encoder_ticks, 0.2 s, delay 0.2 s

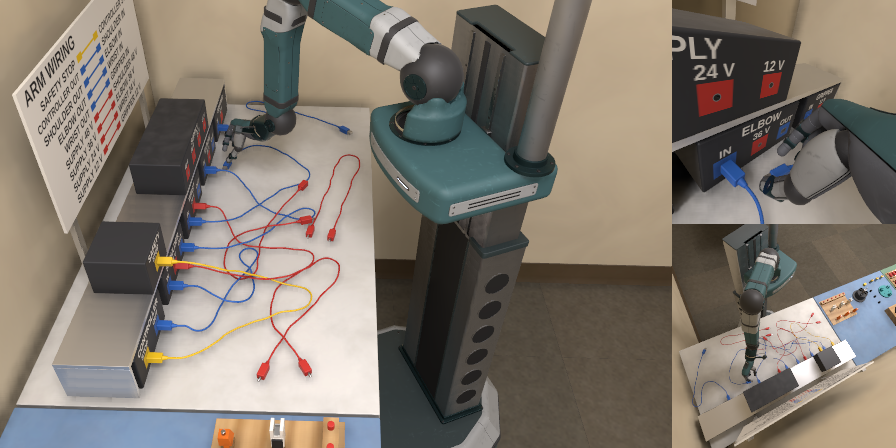R joints 61 67 108 -47 38, 364 -481 871, 49 -12 -86, -2 -99 12, 18, tips 15 24 125, 15 69 125, 6 43 74. Torso joints 797. Base. Camera 600 878 1814, -28 -69 -66, -93 37 1
2743,2809,3278,1513,2483,18,15,24,125,15,69,125,6,43,74,797,0,0,2048

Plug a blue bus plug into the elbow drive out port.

2752,2771,3189,1764,2211,18,16,24,124,15,69,125,6,43,74,797,0,0,2048
